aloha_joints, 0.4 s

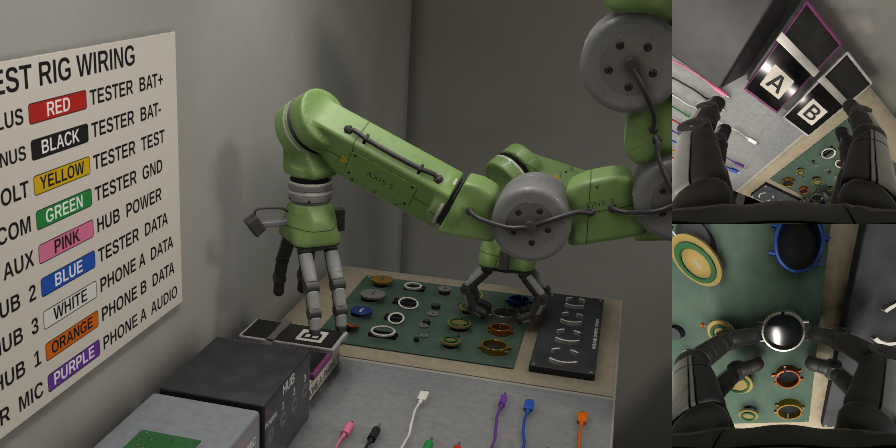R joints -28 -36 62 79 131 132 -42, 352 -49 811, 0 0 -100, -93 -36 0, 47, tips 18 -31 131, 18 31 131, -18 31 131, -18 -31 131. L joints 24 -24 86 53 116 152 -116, 434 357 932, 1 0 -100, 88 -48 1, 126, tips 18 74 147, 18 -74 147, -18 -74 147, -18 74 147. Torso joints 702. Base. Camera -363 1279 1412, 61 -74 -29, -77 -64 2
[0.418, -0.424, 1.507, 0.919, 2.032, 2.659, -2.030, 1.00, 0.018, 0.074, 0.147, 0.018, -0.074, 0.147, -0.018, -0.074, 0.147, -0.018, 0.074, 0.147, -0.489, -0.635, 1.084, 1.381, 2.293, 2.312, -0.728, 0.37, 0.018, -0.031, 0.131, 0.018, 0.031, 0.131, -0.018, 0.031, 0.131, -0.018, -0.031, 0.131, 0.702, 0.000, 0.000, 0.000]

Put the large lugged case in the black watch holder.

[0.418, -0.424, 1.506, 0.919, 2.032, 2.659, -2.030, 1.00, 0.018, 0.074, 0.147, 0.018, -0.074, 0.147, -0.018, -0.074, 0.147, -0.018, 0.074, 0.147, -0.489, -0.635, 1.084, 1.381, 2.293, 2.312, -0.729, 0.29, 0.018, -0.026, 0.131, 0.018, 0.026, 0.131, -0.018, 0.026, 0.131, -0.018, -0.026, 0.131, 0.702, 0.000, 0.000, 0.000]
